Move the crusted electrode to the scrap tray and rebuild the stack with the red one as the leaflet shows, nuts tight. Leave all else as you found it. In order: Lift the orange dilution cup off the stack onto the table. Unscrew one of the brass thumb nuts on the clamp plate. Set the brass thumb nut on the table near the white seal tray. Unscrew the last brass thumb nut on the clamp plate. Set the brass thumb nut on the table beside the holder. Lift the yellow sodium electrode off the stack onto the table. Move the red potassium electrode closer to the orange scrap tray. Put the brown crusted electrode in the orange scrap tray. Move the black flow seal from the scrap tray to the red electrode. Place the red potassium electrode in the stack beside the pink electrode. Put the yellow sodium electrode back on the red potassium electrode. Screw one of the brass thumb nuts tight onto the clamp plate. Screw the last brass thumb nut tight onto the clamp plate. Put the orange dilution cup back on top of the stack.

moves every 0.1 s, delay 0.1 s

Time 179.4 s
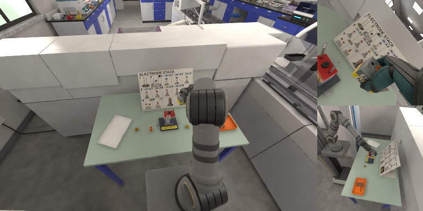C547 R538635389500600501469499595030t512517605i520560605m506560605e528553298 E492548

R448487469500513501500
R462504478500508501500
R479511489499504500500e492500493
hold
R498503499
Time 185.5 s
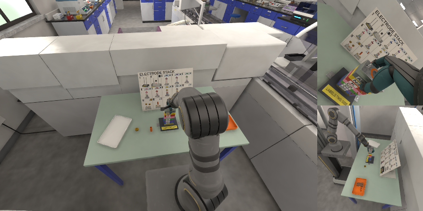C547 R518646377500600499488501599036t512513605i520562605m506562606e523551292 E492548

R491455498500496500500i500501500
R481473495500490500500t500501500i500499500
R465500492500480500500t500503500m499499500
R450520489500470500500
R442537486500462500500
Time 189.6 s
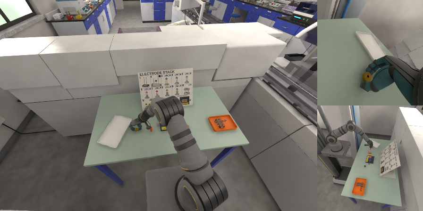C547 R462685364500600500400500502026t512519605i520558606m505558606e509580319 E492548

R501499500500500500500t500503499i500498499m500498499
Rt501508498i499496499m500496498
Rt501513496i499494498m500494497
Rt501515496i499492498m500493498
R500500500t501513496
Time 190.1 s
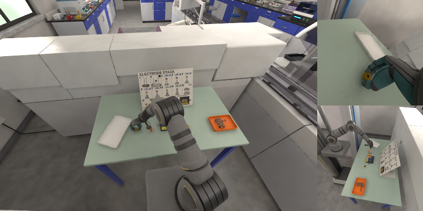C547 R462685364500600500400500501018t513524604i520555605m505554605e509580319 E492548

hold
hold
R501497500
R501485500500502500500
R503469501500506500500e500477485
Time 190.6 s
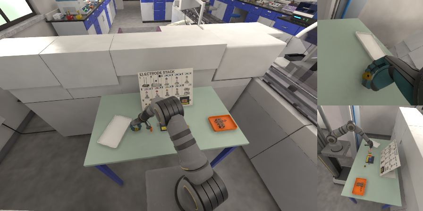C547 R462685364500600500400500502017t512524604i520554605m506553605e509579319 E492548

R508449502500517500500
R516434503500529500500
R528427506500541500500
R539428508500547500500
R549435510500549500500
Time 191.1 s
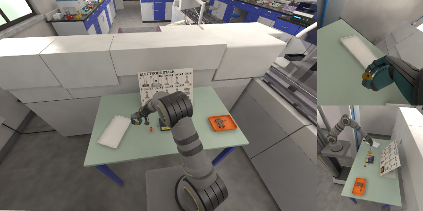C547 R466664365500600500405500530017t512524604i520554605m506553605e513564307 E492548

R557441512500546500500
R564448514500538500500
R569454516500528500500
R573461517499517500500
R576468517
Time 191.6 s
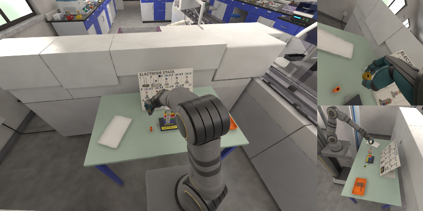C547 R490639370499600501440499580017t512524604i520554605m506553605e523549287 E492548

R576476517
R571484516
R554495513
R536505509
R518508504
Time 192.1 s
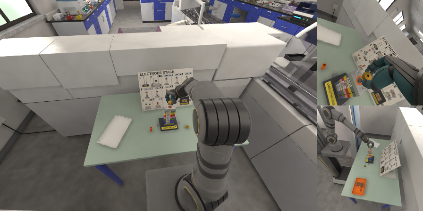C547 R521630377499600500446500584017t512524604i520554605m506553605e530548288 E492548

hold
Rt503513497m499494497
hold
hold
hold
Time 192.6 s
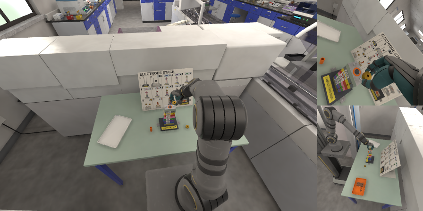C547 R524632378500600500446500584017t513524604i520554605m505553604e530549289 E492548

hold
R500501501e496501501
R501503501500500499500
R500504501t500513496
R501504501
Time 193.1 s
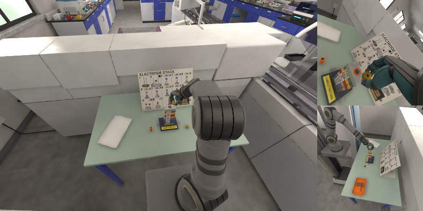C547 R524632378500600500446500584016t514524604i520555605m505552604e529549289 E492548

R501504501
R501504501
R500504500
R500503500
R500504500
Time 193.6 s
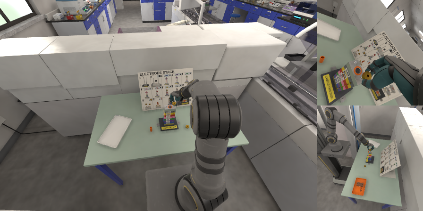C547 R525634378501600500446500584016t513524604i520554605m505552604e529549290 E492548

R500504500
R500506500
R501506500
R501506500
R501506501
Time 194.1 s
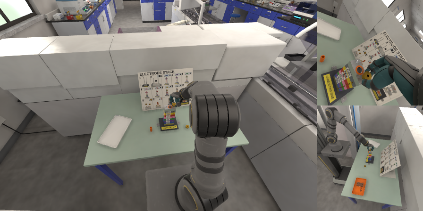C547 R524636378501600500446500584016t512524604i520554605m505552604e528550291 E492548

Ri498492498m500496499
R500503500
R500500500
hold
hold
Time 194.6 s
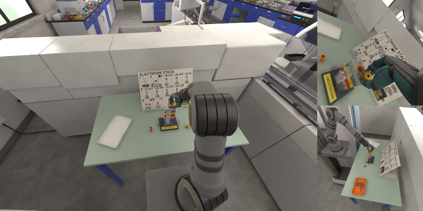C547 R524637378500600500446500584016t512524604i520554605m505553605e528550292 E492548

R500500501
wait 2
R501499507t501507498i500496499m500497499
R502498514t500501500i500499500m500499500
R501498519t500499500i500501500m500501500
R498499518i500503500m500504500
R496499508t499504499i500504500m500504500
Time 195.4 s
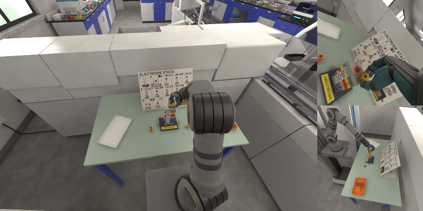C547 R525636382501600500446501584025t513515605i520554605m505552604e527552296 E492548

R495500497t501504499i500504500m500504500
R492499490t502501499i500506500m500507501
R488499490t504501499
R484499494t507500500
R482499500t509503500
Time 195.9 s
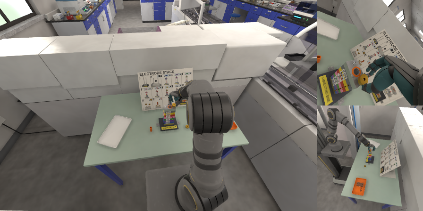C547 R522637380501600500446500584035t507513604i520561605m505560605e527550293 E492548

R484500507t509507500
R488500512t507510499m501501500
R495500516t503511499
R502500516t499509499
R509500513t498504500
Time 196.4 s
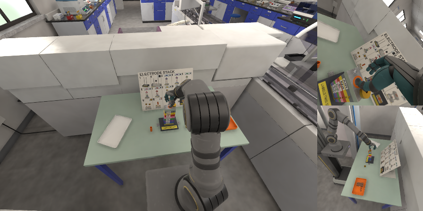C547 R518636384501600500446501584030t518519604i520561605m506562605e525552296 E492548

R513500509t496501500
R515500502t496497501
R515500497t495495501
R512500491t496493501
R509501486t497491501
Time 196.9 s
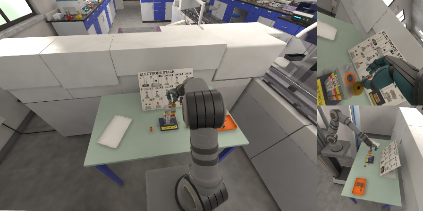C547 R522636386500600500446500584025t514524603i520561605m506562605e526553297 E492548

R503501484t499488501
R496501483t501487502
R489500487t504489502
R484500492t506494501
R484500500t508499500
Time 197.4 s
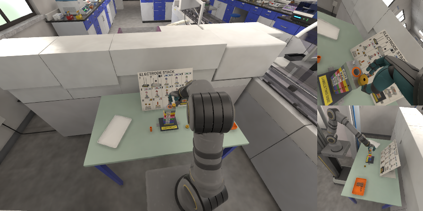C547 R522637380501600500446500584039t508511605i520561605m506562605e527550293 E492548

R485500506t507503500
R490500512t504506500
R496500515t501507500
R503500515t499508500
R509500514t497509499
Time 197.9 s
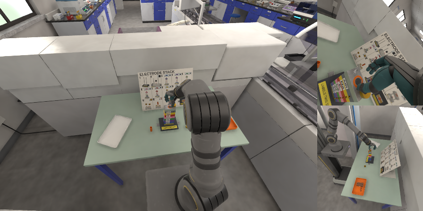C547 R518637384501600500446501584038t518511605i520561605m506562605e526552296 E492548

R514500510t494508499
R517500504t492505499
R517501497t491500500
R515501491t493497500
R509501486t494493501
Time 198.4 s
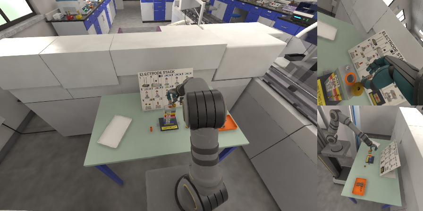C547 R522636386501600500446500584024t514525603i520561605m506562605e526553297 E492548

R503501484t497491501
R496501484t500489502
R490501487t503490502
R486500494t505492501
R483500500t508497501
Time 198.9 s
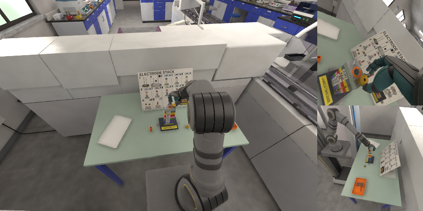C547 R523637381501600500446500584034t505516604i520561605m506562605e528551293 E492548

R485500506t509501500
R488500511t509507500
R495500515t506510500e492506511
R502500516t502512499e493507512
R509500514t498511499
